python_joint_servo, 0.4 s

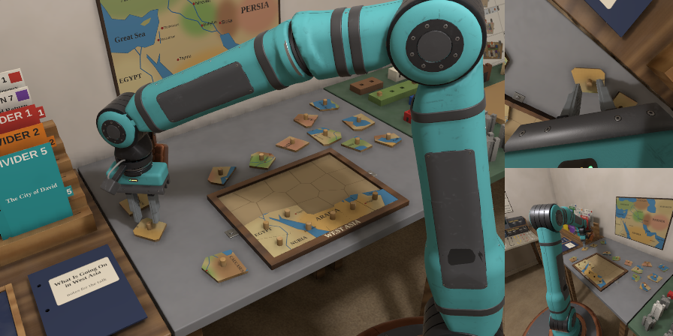R joints -65 7 108 0 64 80, 327 581 44, 0 0 -100, 26 97 0, 28. Camera -534 419 702, 83 -6 -55, -11 -99 -6
arm.servo_j([-1.141, 0.129, 1.884, -0.001, 1.126, 1.401])
arm.gripper.move(0.028)

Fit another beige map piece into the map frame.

arm.servo_j([-1.138, 0.142, 1.907, -0.001, 1.090, 1.398])
